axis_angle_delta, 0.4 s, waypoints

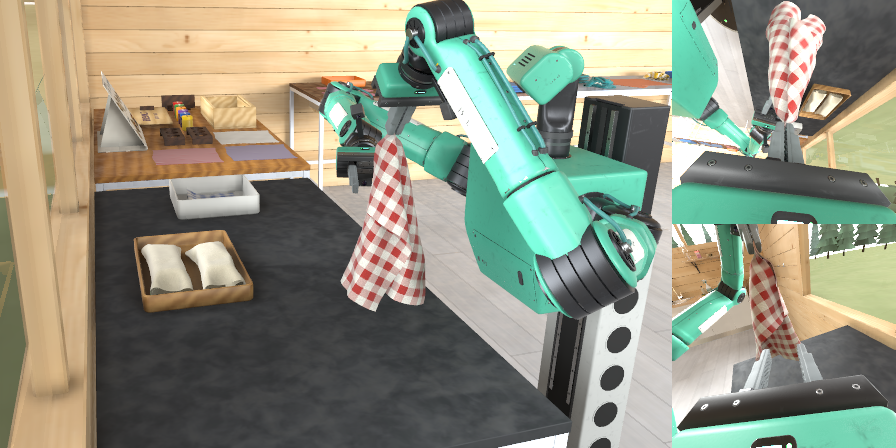R 453 6 298, 28 93 -22, 96 -29 0, 38. L 469 145 438, -1 -64 -77, 100 -2 0, 2. Base. Camera 921 1135 649, -32 -89 -33, -94 33 2

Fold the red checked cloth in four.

right position: 1.1 4.8 1.8; rotation: 0.39 -0.05 -0.92 5.7; gripper: 3.5
left position: 0.1 -0.1 0.0; rotation: 0.52 -0.39 -0.76 0.1; gripper: 0.0
base: 0.0 0.0 0.0
